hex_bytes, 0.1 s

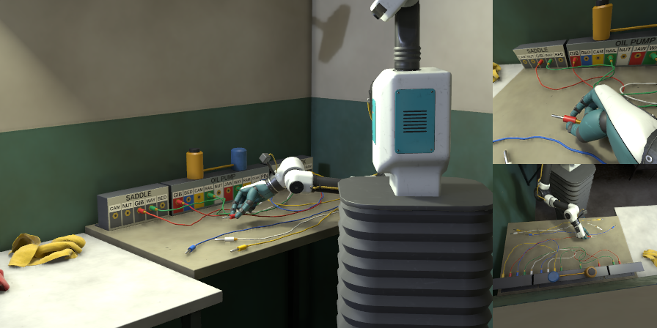R -38 577 2068, -55 72 -43, -58 4 81, 2, tips 15 35 124, 16 60 125, 7 44 65, -10 41 58, -21 40 53. Base. Camera 1442, 0 20 98, 100 1 0

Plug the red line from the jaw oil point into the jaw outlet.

7F78687807838088A5FE78008008007FF7EE7F7800800800800800800800800800800800800
